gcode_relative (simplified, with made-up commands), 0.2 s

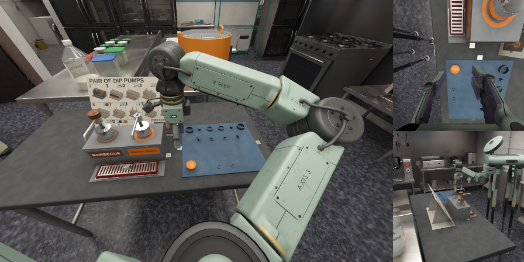R 534 189 990, 1 1 -100, 92 39 1, 57. Base. Camera 235 25 1335, 69 22 -69, 30 -95 0

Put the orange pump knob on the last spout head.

G91 G1 X1.9 Y-26.6 Z-46.5
